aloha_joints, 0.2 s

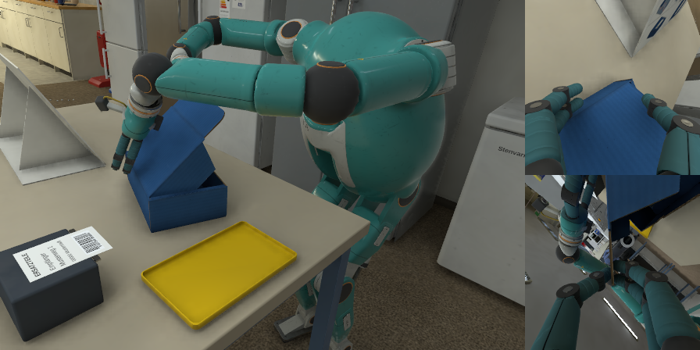R joints 69 86 -54 121 -10 24 -47, 467 -85 217, 21 96 -18, -68 1 -73, 0, tips 0 -8 145, 12 7 146, -12 7 147. L joints 104 40 -73 70 -73 56 -72, 623 -50 113, 12 -59 -80, -50 -73 46, 84, tips 0 51 146, 12 -50 146, -12 -50 147. Torso joints 417. Base. Camera 767 733 443, -48 -76 -45, -86 50 7
[1.815, 0.696, -1.272, 1.222, -1.274, 0.979, -1.248, 0.67, 0.000, 0.051, 0.146, 0.012, -0.050, 0.146, -0.012, -0.050, 0.147, 1.203, 1.492, -0.940, 2.108, -0.176, 0.421, -0.822, 0.00, 0.000, -0.008, 0.145, 0.012, 0.007, 0.146, -0.012, 0.007, 0.147, 0.417, 0.000, 0.000, 0.000]

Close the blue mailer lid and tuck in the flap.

[1.812, 0.698, -1.272, 1.227, -1.277, 0.972, -1.247, 0.67, 0.000, 0.051, 0.146, 0.012, -0.050, 0.146, -0.012, -0.051, 0.146, 1.203, 1.491, -0.941, 2.108, -0.176, 0.420, -0.821, 0.00, 0.000, 0.007, 0.138, 0.012, -0.003, 0.142, -0.012, -0.006, 0.141, 0.417, 0.000, 0.000, 0.000]
